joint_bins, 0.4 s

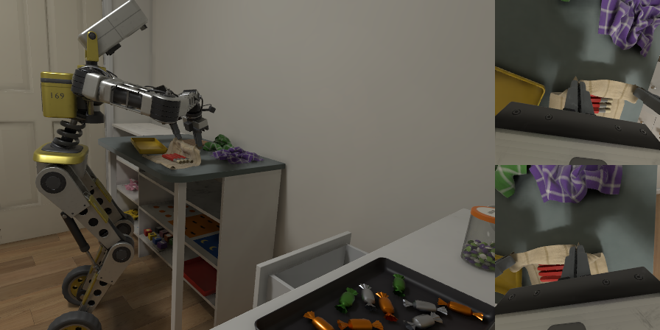R joints 76 39 -79 109 73 -75 42, 459 -72 888, 24 28 -93, 48 -87 -14, 2. L joints 76 34 -82 128 58 -94 114, 390 72 890, 39 -7 -92, 36 -91 22, 2. Torso joints 356. Base. Camera 191 -1490 1142, 32 92 -23, 95 -31 7

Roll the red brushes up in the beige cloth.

132 146 127 156 118 138 141 0 134 118 125 143 119 111 145 13 128 128 128 128
